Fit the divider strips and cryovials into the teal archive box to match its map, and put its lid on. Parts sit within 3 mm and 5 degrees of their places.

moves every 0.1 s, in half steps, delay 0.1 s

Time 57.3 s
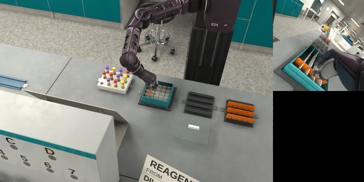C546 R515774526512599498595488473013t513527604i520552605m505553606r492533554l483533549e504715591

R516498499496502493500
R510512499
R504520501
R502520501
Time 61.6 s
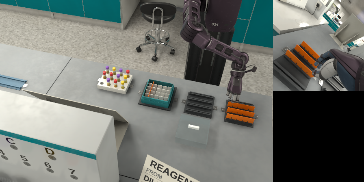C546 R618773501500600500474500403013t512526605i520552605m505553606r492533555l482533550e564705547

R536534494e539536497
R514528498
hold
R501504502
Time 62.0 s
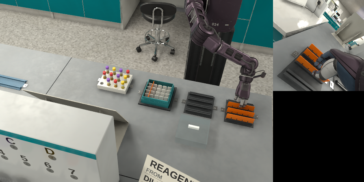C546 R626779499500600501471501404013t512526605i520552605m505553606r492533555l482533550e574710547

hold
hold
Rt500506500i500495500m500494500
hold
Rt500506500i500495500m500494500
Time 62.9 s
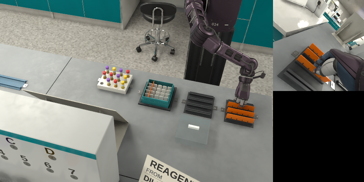C546 R626779499500600500472500404000t512533605i520545606m506545607r492533555l482533550e574710547

R481422507t502512494i499497497m499495496r500500498l500500498e483426505
R460422512500496500500t502512495i499495498r500500497
R433448519500488500500t501511496l501500498
R414476520498476501500r500500498l501500498
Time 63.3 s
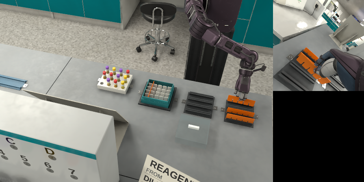C546 R623767500500600500472500404000t513535604i520546605m505545605r492533553l482533548e570699548

R407494523499466502500r500500498
R411498523499462502500r500500498l500500498
R415498524498460501500
R415498524498458501500r500500498l500500498
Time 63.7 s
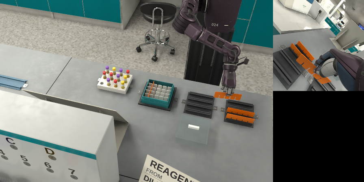C546 R605764504500600498492498400000t513535604i520545605m505545605r492533551l483533546e549696552

R415500524498458501500
R413500523498458501500
R413500523498458501500r499501499l500501499e413494567
R413498523498458501500
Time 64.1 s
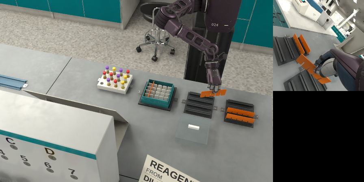C546 R591764507500600497517497401000t513535604i520545605m505545605r492533549l483533544e528696563

R415500524498458501500e429500570
R415500522498458501500e433514571
R414500520499458502500r500501499l500501499e437526572
R412498521499458502500e448528567
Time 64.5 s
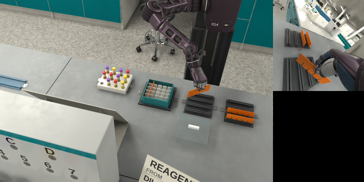C546 R571764512501600495547495412000t513535604i520545605m505545605r491534548l482534544e514696577

R413500523499458502500
R415498522496458501500
R417500522496458501500
R415500522498456501500
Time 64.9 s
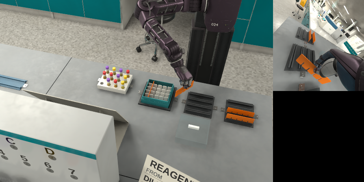C546 R554764516502600494569494428000t513535604i520545605m505545605r492535547l482535543e505702590

R415500522498456501500
R415498522498456501500
R415498522496458501500
R421500521496460501500e501506498
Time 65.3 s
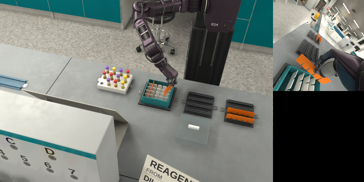C546 R537764521504600493586493450000t513535604i520545605m505545605r492535547l482535543e501708596

R428502518499468502500
R446504514499478502500
R467510509501488502500
R487510504
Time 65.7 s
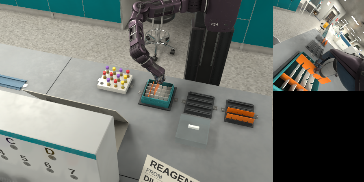C546 R523764524505600492595492470000t513535604i520545605m505545605r492535547l482535543e501709596

R499506502
R502502501
R502500501
hold
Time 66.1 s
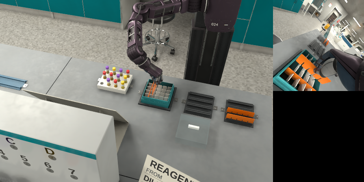C546 R521766525505600492596493472000t513535604i520545605m505545605r492535547l482535543e501710596

hold
R502500501498498499500
R502502501497494497500
R502506501
R502508501
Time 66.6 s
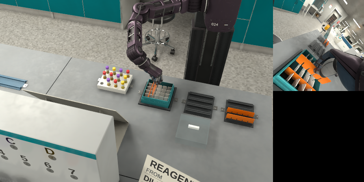C546 R521766525507599491596491474000t513535604i520545605m505545605r492535547l482535543e501710596

R502512501500498500500
R502512501
R502512501
R503510503
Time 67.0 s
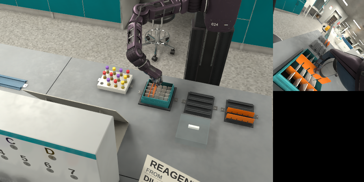C546 R521769525507599491597491476000t513535604i520545605m505545605r492535547l482535543e502711595

R503512503
R502516501
R501526498504500499500
R501534496510500497500
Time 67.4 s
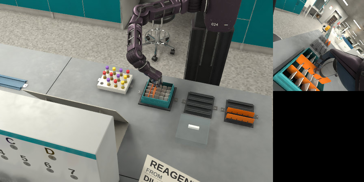C546 R521772525507599491597491476000t513535604i520545605m505545605r492535547l482535543e502712595

R501530498510500499500
R501518498506500500500
hold
Rt500510496r500501499l500501500
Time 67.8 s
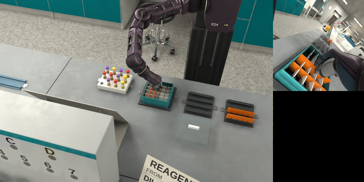C546 R520777524508600497596491475000t513535604i520545605m505545605r492535547l482535543e504715591

R502498501500500500500
hold
hold
Rt500506498i499497499m500497499
Rt500501500i500499500m500499500
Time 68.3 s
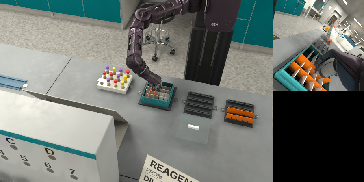C546 R521777524508600497596491475000t512535604i520545605m505545605r492536547l482535543e504715590

Rt500498500i500502500m500502500
Rt500496500i500504500m500504500
Rt500494500i500507500m500507500r500500501l500500501
Rt500494500i500505500r500498505l501497503
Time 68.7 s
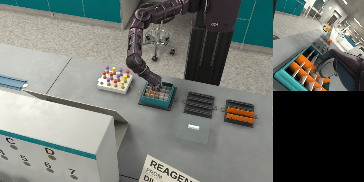C546 R521777524508600497596491475002t512532604i520547605m505547605r492536547l482535543e504715590

Rr500499504l500499503
Rr500498504l500499504
R502494501r500500504
R502486501
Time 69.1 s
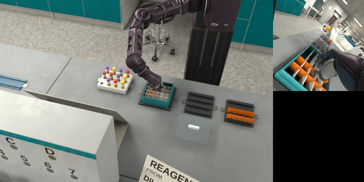C546 R521777524508600497596491475013t512527604i520552605m505552606r492534551l482534546e504715590

R506478500499502496500r500501503l500500501
R512474499499504490500r500500502l500500501
R516480498498506486500l501499502
R516494498499504488500
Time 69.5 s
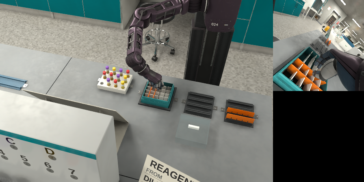C546 R521773524511599496596488474013t512526604i520552605m505552606r492534555l481534548e503714591

R512508499498504492500
R506518500
R502520501
R502516501
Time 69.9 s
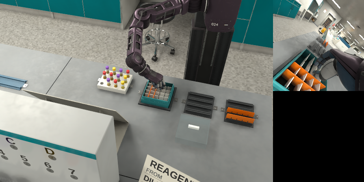C546 R524774523517598495594482472013t512526604i520552605m505552606r492534556l482533550e503716592

R502508501
hold
hold
R502496501
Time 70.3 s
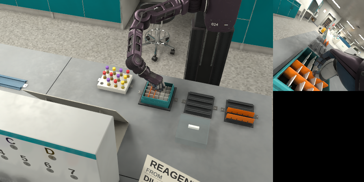C546 R524776523517598495594482472013t512527604i520552605m505552606r492534556l482533550e504717591

R502492501e499490498
R508486500
R517484495
R540484488500504500500
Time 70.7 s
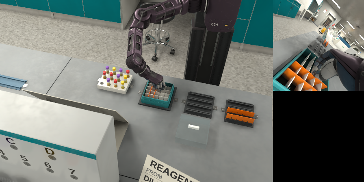C546 R524775523517598495594482472013t512526604i520552605m505552606r492534556l482533550e504715591

R563484480502510501500
R579488477502522501500
R580494475502532501500
R580498475502540501500e501480496
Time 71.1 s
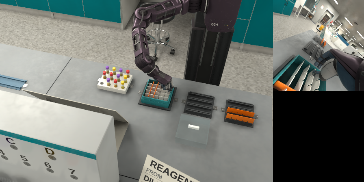C546 R536773519515599495591484462013t512526604i520552605m505552606r492534556l482533550e504714590

R580498475505542503500
R582498474505542503500
R583498476503542503500
R583498476503542503500
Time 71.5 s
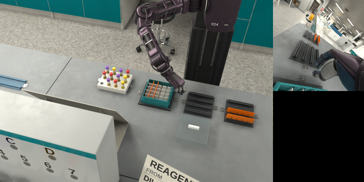C546 R551773514512599495578487439013t512526604i520552605m505552606r492534556l482533550e505709588

R580498475502540501500e544436444
R569498478502536501500e551438444
R560498483502530501500e550450450
R554498486504526501500e534482465
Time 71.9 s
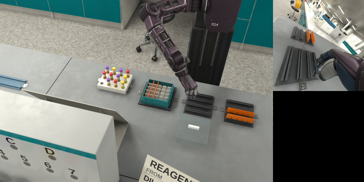C546 R565773509509599494560490421013t512526604i520552605m505552606r492534556l482533550e513698577

R562498484504530501500
R571500478502538501500
R577496472501542502500
R581496471502542501500
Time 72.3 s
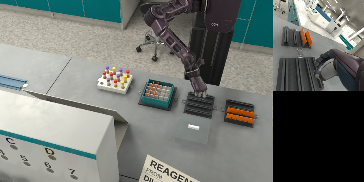C546 R577773505507600495542493410013t512526604i520552605m505552606r492534556l482533550e519699570

R582496474503542503500e571516442
R580498475503542503500e578508444
R580500475503542503500e588506446
R582500474502542501500e594508450
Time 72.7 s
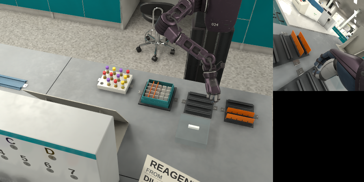C546 R592772500504600496516496401013t512526604i520552605m505552606r492534556l482533550e531703559

R582500474503540503500
R580498475503540503500
R580498475503540503500
R580500475503540503500
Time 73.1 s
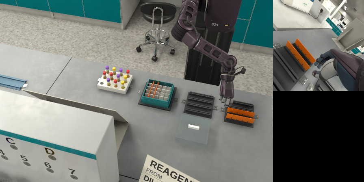C546 R607772494501600498488499401013t512526604i520552605m505552606r492534556l482533550e551705550

R579510477502528501500e608520484
R573522479501514502500e593530492
R551532488500504500500
R524536495e521550502
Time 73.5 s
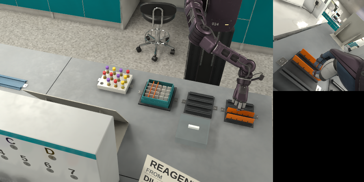C546 R622775490500600501472500404013t512526604i520552605m505552606r492534556l482533550e571709547

R504520499e499536502
R498512501498500501500
hold
hold
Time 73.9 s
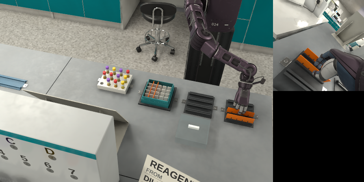C546 R623779489500600500471500404013t512526604i520552605m505552606r492534556l482533550e574716547

hold
R501498502t500504500i500496500m500494499
hold
Ri500495500m500495500
Rt500504500i500495500m500496500
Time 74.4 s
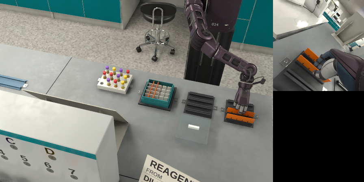C546 R623779489500600500472500404007t512529604i520549605m505548605r492534556l482533550e574717547

Ri500495500m500496500
Rt500504500i500495500m500496500
R501492502t501500500i499498500m500499500
R501472502t501505498i499498499m500498499r500500499
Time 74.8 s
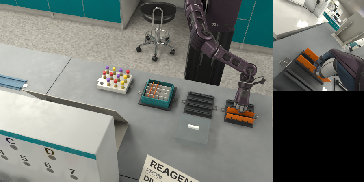C546 R623779489500600500472500404000t512532605i521544606m505544605r492534556l482533550e574717547

R497448505t501510496i498497498m499497497r500500497l500500498e491460496
R484424509t501512495i499496497m499496497e477438498
R463422515500496500500t501511496l501500498e447440503
R440442521500486500500i499494498m500495498r500500498l501500498
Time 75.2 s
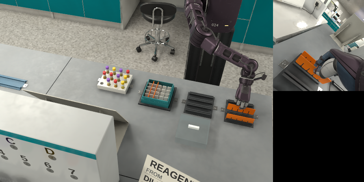C546 R622771490500600500472500404000t512534604i520544605m505544605r492534553l482533548e572710547

R423476528500476500500t501509497r500500498
R417492528498466501500r500500498l500500498
R419498529498460501500r500500498l500500498
R421500531498458501500
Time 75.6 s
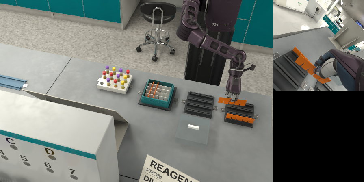C546 R609764494500600499485499401000t512533604i520544605m505544605r492534551l483533546e553704550

R422500533498458501500i499495498r500500498l500501498e401492545
R421498531498458501500e405490552
R421498529498458501500e412488556
R421500529498460501500r500501499l500501499e416496562
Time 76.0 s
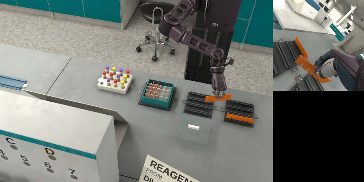C546 R593764500500600497514497401000t512533604i520543605m505544605r492534549l482534544e533703558

R421498529498460501500
R421500531499458502500
R421500531499458502500
R421500529498458501500r499501499l500501500
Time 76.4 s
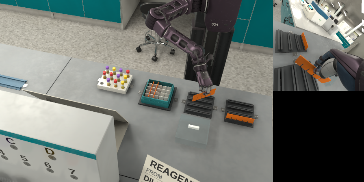C546 R577764505501600496541496409000t512533604i520543605m505544605r492534548l482535543e518702571

R421500529498458501500
R420498527498458501500
R421498529499458502500
R421500529498458501500
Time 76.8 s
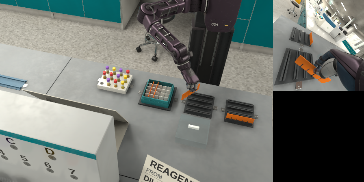C546 R562764511502600494564494423000t512533604i520543605m505544605r491535547l482535543e509703583

R423500528496456501500
R423500528496456501500
R423498528496456501500
R423498530498458501500e489512520
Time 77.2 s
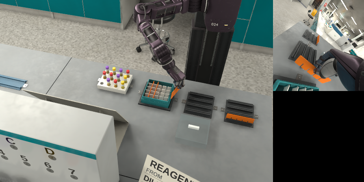C546 R546764516503600493583493444000t512533604i520543605m505544605r491535547l482535543e503709592

R425500528498460501500e495506510
R434502525499468502500e497502505
R451506518499478502500
R472510512
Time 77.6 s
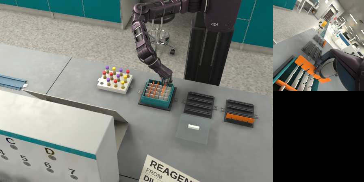C546 R531764521505600492594492467000t512533604i520543605m505544605r491535547l482535543e502710595

R487510506
hold
hold
hold
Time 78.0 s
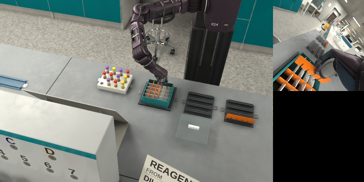C546 R527766523505600492596493472000t512533604i520543605m505544605r491535547l482535543e502711595

R502500501
hold
R502500501
R504500501
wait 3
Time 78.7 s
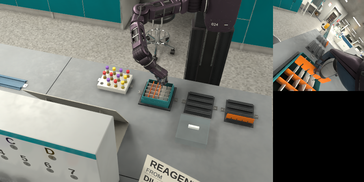C546 R527766523505600492596493472000t512533604i520543605m505544605r491535547l482535543e502711595

R502500501499502496500
R502500501498506494500
R502504501
R502508501
R502512499
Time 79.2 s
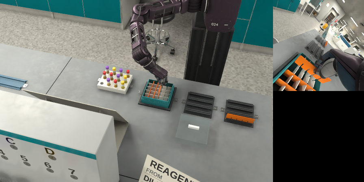C546 R527766523507599491595490469000t512533604i520543605m505544605r491535547l482535543e501712596

R502512501
R503512503
R503510503
R502514501
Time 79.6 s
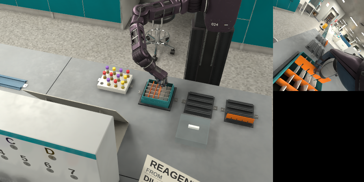C546 R527769523507599491595490469000t512533604i520543605m505544605r491535547l482535543e502713596

R502518499502500499500
R501528498506500498500
R501532498508500498500
R501528498508500498500
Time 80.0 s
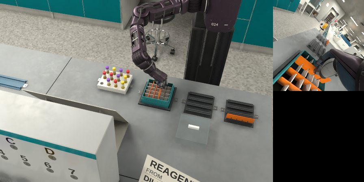C546 R527773523508599493595490469000t512533604i520543605m505544605r491535547l482535543e502715594

R501516498506500498500
R502506499
hold
hold
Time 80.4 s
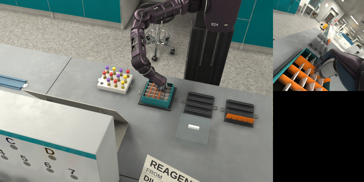C546 R527777522509600497594490469000t512533604i520543605m505544605r491535547l482535543e504717591

hold
hold
hold
R502498499
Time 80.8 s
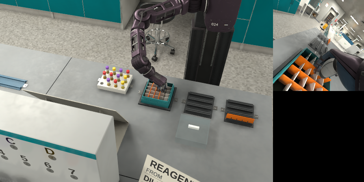C546 R527777522509600497594490469000t512533604i520543605m505544605r491535547l482535543e504717591

hold
hold
R502498501
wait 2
Rt500505498i499498499m500497498
Rt500499500i500499500m500499500
Rt500498500i500502500m500502500
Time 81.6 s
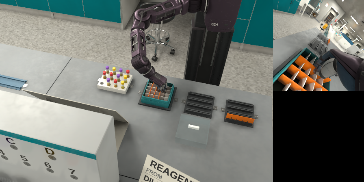C546 R527777522509600497594490469000t512533604i520544605m505544605r491535547l482535543e504717591

Rt500496500i500504500m500505500
Rt500495500i501508500m500508500r500500501l500500501
Ri500507500r500498503l500498504
R502498501r500499505l500499503
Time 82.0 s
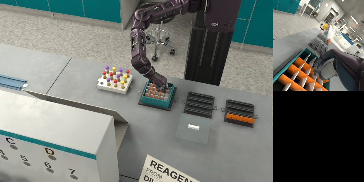C546 R527777522509600497594490469009t512528604i521549605m505550605r491535548l482535543e504717591

Rr500499503l501498504
R502492501r500500502l500500502
R501486502r500500502
R504478501499500496500l500500501
